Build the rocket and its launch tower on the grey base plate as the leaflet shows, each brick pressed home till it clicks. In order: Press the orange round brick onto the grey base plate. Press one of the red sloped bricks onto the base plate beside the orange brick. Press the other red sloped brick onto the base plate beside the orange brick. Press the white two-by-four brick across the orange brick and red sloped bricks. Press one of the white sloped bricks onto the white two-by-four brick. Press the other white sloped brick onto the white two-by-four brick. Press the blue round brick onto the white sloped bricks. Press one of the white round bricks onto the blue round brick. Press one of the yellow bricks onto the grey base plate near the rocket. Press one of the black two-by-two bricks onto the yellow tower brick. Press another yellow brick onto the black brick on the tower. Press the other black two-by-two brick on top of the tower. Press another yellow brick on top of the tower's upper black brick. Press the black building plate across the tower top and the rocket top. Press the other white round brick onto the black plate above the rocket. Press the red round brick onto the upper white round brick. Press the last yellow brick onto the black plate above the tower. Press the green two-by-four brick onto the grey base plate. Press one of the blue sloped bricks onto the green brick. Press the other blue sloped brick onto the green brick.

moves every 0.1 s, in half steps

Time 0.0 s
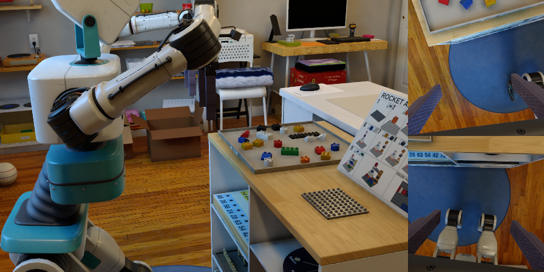C519 R497592571500600500513500401128e491536496 L483606696500600500513500401128e408549694

hold
B500500502
B500500509
B500500518
B500500527
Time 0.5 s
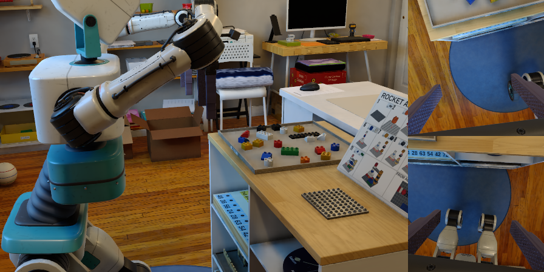C519 R496592574500600500517500401128e493536499 L477606699500600500517500401128e405549694

L499500502 B500500535
B500500543
R499500502 L497500500 B500500551
B500500558
B500500564
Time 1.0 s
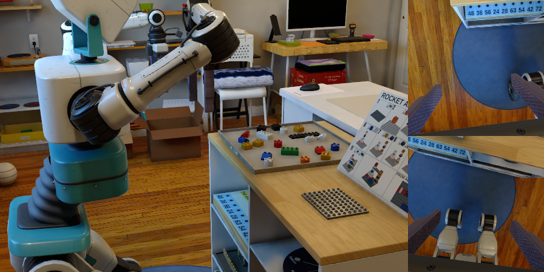C519 R492592591500600500535500406128e502536515 L449606711500600500535500406128e381549692

L499500502 B500500569
B500500573
R499500502 B500500576
B500500579
B500500581
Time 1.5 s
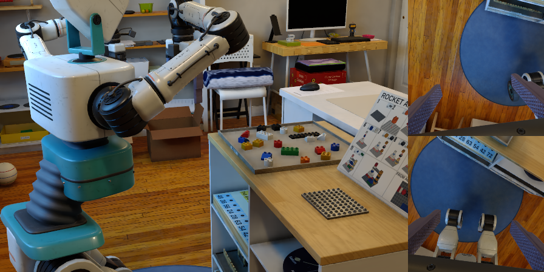C519 R479592615500600500560500420128e510536544 L404606717500600500560500420128e345549680

B500500581
B500500581
B500500579
B500500577
B500500573
